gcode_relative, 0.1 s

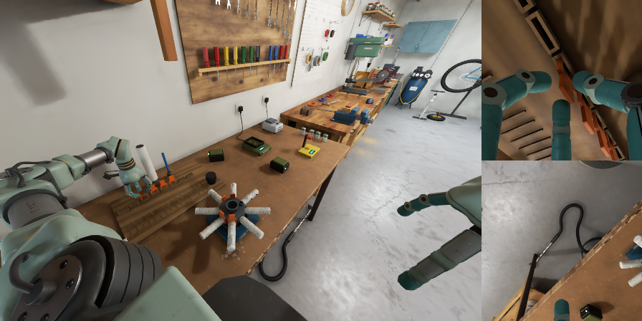R 365 -115 374, 0 0 -100, 0 100 0, 142, tips 0 -82 147, 71 41 147, -71 41 147. L 217 740 72, 0 0 -100, 11 99 0, 23, tips 0 20 146, 17 -10 147, -16 -10 146. Base. Head 38 36. Camera 93 57 631, 64 49 -59, 61 -79 0

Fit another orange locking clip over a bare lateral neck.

T2 G91 G1 X0.0 Y0.0 Z0.0 A0.0 B0.0 C0.0 S18.7
T2 M100 (thumb) 0.0 -3.3 -0.5
T2 M100 (index) -3.8 2.3 0.0
T2 M100 (middle) 2.3 2.1 -0.1
